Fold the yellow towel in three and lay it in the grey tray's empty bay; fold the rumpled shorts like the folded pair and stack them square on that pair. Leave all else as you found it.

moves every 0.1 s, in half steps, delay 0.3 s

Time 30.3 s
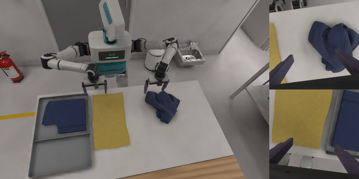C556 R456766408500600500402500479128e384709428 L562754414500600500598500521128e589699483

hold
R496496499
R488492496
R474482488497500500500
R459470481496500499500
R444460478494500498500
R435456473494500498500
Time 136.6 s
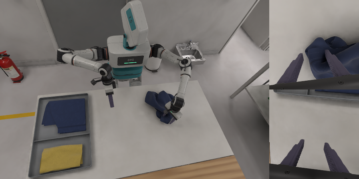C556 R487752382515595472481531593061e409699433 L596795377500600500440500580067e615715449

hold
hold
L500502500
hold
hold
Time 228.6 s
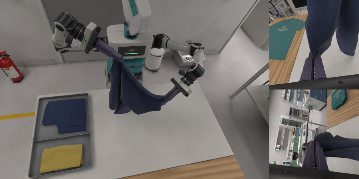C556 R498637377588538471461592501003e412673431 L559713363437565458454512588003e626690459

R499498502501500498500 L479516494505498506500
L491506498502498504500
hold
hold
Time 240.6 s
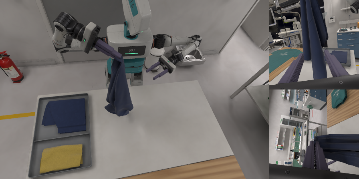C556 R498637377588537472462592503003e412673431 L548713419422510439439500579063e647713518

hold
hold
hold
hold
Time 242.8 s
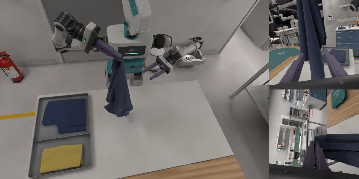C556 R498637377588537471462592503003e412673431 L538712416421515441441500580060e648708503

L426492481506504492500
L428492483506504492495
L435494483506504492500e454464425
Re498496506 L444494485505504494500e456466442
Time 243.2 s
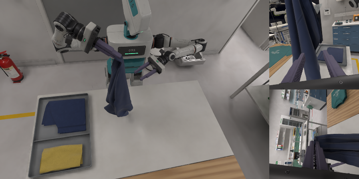C556 R498637377588537471462592503003e412673431 L522711412420524445444501583055e642697481

L460496490e469478461
L476498495501502498500e480486477
L491500498e490494490
Le501502498
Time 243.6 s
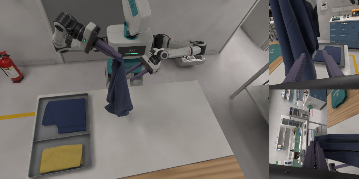C556 R498637377588538472462592503003e412673432 L508710409419531449447500585050e633690468

hold
hold
L499498502
hold
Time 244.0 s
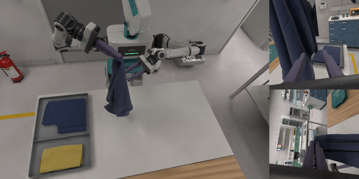C556 R498637377588537472462592503003e412673432 L506710408419531450447500585050e632689467

hold
hold
L495502496
L488504493
L475510486
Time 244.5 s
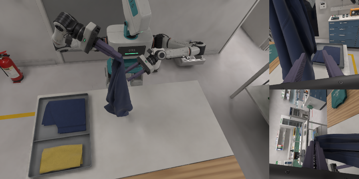C556 R498637377588537472462592503003e412673432 L506710408419531450447500585050e632690466

L465512481500500500497
L457516474
L454518475e459514451
L455516476499498502496e461514455
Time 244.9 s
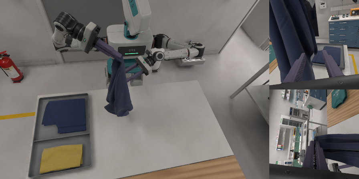C556 R498637377588537471462592503003e412673432 L501711406419531450447500585050e628691460

L461514478e462516461
L472510484e475514473
L484506491e484508485
L492502497e493504492
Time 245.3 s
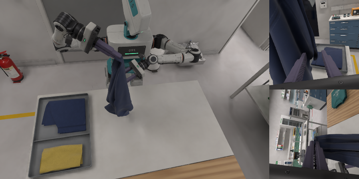C556 R498637377588537472462592503003e412673432 L492715400419531449447500585046e619694450

Le501502498
hold
hold
hold
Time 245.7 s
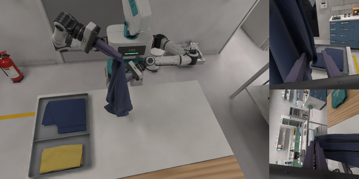C556 R498637377588537472462592503003e412673432 L489716399419531449447500585046e617695448

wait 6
L500500500500500500484
hold
hold
hold
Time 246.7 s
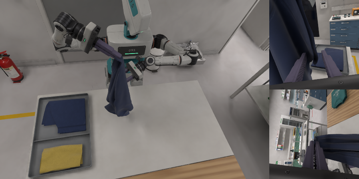C556 R498637377588537472462592503003e412673432 L489716399419531449447500585046e617695448

L500500500500500500485
hold
hold
hold
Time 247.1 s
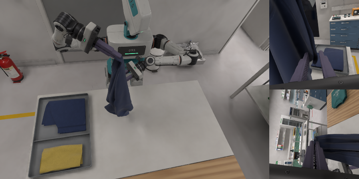C556 R498637377588537472462592503003e412673432 L489716399419531449447500585020e617695448

L500500500500500500492
L500500500500500500492
L500500500500500500495
hold
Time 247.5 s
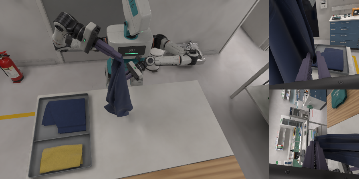C556 R498637377588537472462592503003e412673432 L489716399419531449447500585006e617695448

hold
hold
hold
hold
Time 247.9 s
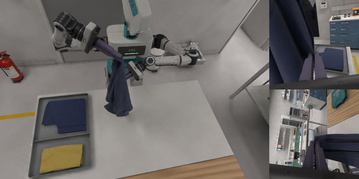C556 R498637377588537472462592503003e412673432 L489716399419531449447500585005e617695448

hold
hold
hold
hold
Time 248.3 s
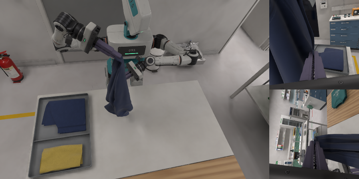C556 R498637377588537472462592503003e412673432 L489716399419531449447500585003e617695448

hold
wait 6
R499498504501502498500 L508498506500500497500
R498498506503504500500 L519498512499500494500
R496498512504508501500 L533498520500500490500
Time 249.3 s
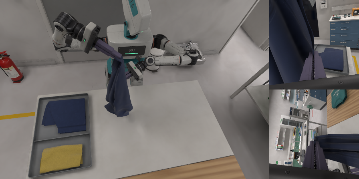C556 R498637377588537472462592503003e412673432 L489716399419531449447500585003e617695448

R494500518506512502500 L547496528498500486500
R492500524508514503500 L560492533496498482500
R494498528510514503500 L568488537497498480500e538448572
R494500528510516503500 L571484539497500478500
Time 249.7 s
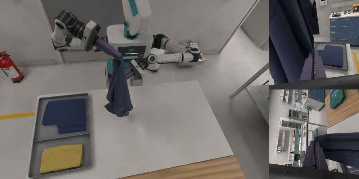C556 R497637380586539468461592508003e410672434 L496715403422536449447504585003e622690455

R491502528509516504500 L569482538497500478500
R491504528509516504500 L568480537498498476500
R492504527510516503500 L569476535498498476500
R491506528510518503500 L569472535495498476500
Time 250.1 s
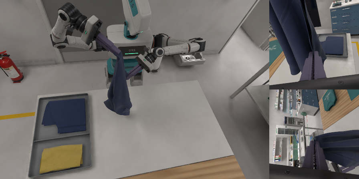C556 R495637386581544461460590519003e407670438 L511712411428546447447515584003e631681471

R491506528510518503500 L567470534495500476500
R491508531510518503500 L567466531497500475500
R490510530512518504500 L565464530497498475500e512494544
R490512530512518504500 L565460530497498475500e507490540
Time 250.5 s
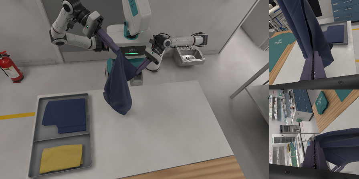C556 R493639392574549454461587530003e406668442 L526706419438556445450526582003e637681483

R490514533512518504500 L565456530497498475500e505490534
R490516533512518504500 L564454528497498475500e499488527
R490520533512520504500 L561452526496498472500
R491524536512520504500 L559448525495498471500
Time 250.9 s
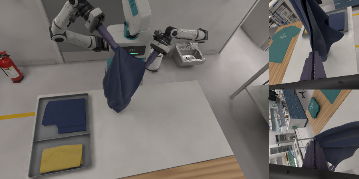C556 R491641398566555449464583543003e405665446 L540698426449565443455537581003e639680492

R489528537512520504500e501494508 L556446525495498471500
R489532537514522505500e502494507 L553442523496498469500
R488536539515524507500 L550438520494496468500
R487542543515524507500 L544434521493496467500
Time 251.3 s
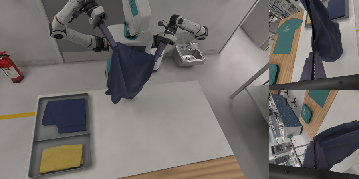C556 R489647406556562444469578555003e404663450 L553687432464572440463548579003e637676496

R487550543515526507500 L538434519494498465500
R488550539514524505500 L526438515494498468500
R489546534512520504500 L517448511495498474500e464456505
R492534524510514503500 L509464504496498482500e472468507
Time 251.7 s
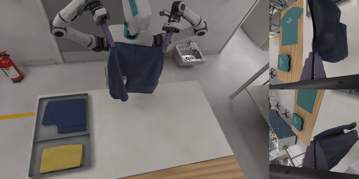C556 R486656415542570442477570568003e404661453 L563673436484576437475559577003e631667497

R495520516507508500500 L505480504497498488500
R500510507 L503492500
hold
R500500500
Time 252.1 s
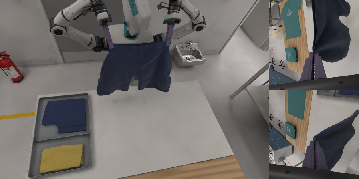C556 R484664420534575443484565575003e404661455 L566665438496576435483564575003e625660497

hold
hold
hold
hold
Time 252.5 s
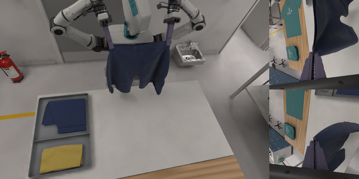C556 R484664421534575443484564575003e404661455 L566664438497576435483564575003e625660497

hold
hold
hold
hold
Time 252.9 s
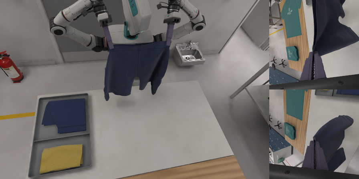C556 R484664421534575443484564575003e404661455 L566664438497576435483564575003e625660497

hold
hold
hold
hold
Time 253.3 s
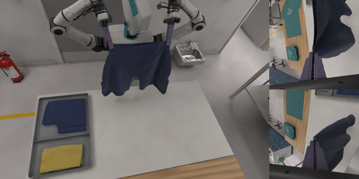C556 R484664421534575443484564575003e404661455 L566664438497576435483564575003e625660497

hold
hold
hold
hold
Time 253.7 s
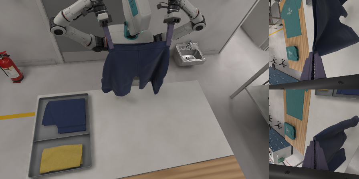C556 R484664421534575443484564575003e404661455 L566664438497576435483564575003e625660497

hold
hold
hold
hold
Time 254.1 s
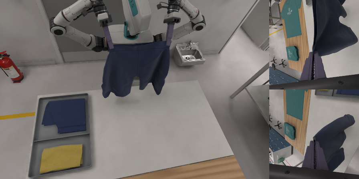C556 R484664421534575443484564575003e404661455 L566664438497576435483564575003e625660497

hold
hold
hold
hold
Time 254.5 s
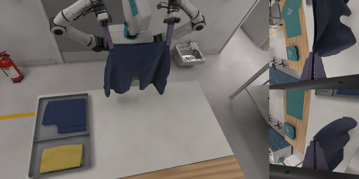C556 R484664421534575443484564575003e404661455 L566664438497576435483564575003e625660497

hold
hold
hold
hold
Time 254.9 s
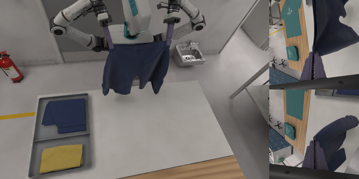C556 R484664421534575443484564575003e404661455 L566664438497576435483564575003e625660497

hold
hold
hold
hold
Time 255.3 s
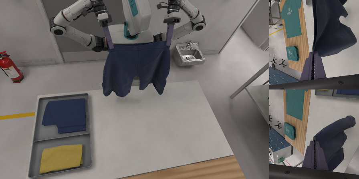C556 R484664421534575443484564575003e404661455 L566664438497576435483564575003e625660497

hold
hold
hold
hold
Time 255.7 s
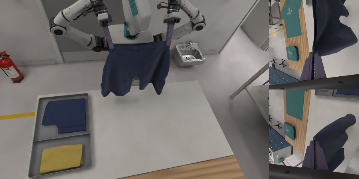C556 R484664421534575443484564575003e404661455 L566664438497576435483564575003e625660497

hold
hold
hold
hold
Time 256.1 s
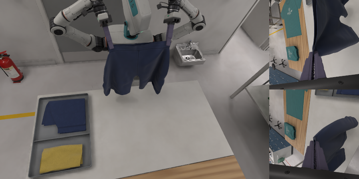C556 R484664421534575443484564575003e404661455 L566664438497576435483564575003e625660497

hold
hold
hold
hold
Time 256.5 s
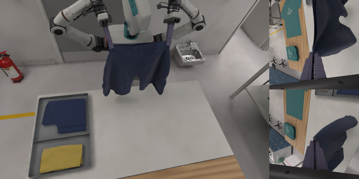C556 R484664421534575443484564575003e404661455 L566664438497576435483564575003e625660497

hold
hold
hold
hold
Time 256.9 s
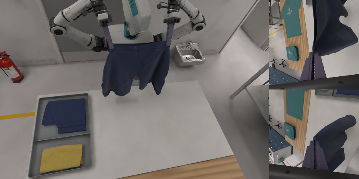C556 R484664421534575443484564575003e404661455 L566664438497576435483564575003e625660497

hold
hold
hold
hold
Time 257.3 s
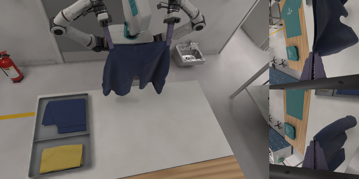C556 R484664421534575443484564575003e404661455 L566664438497576435483564575003e625660497

hold
hold
hold
hold
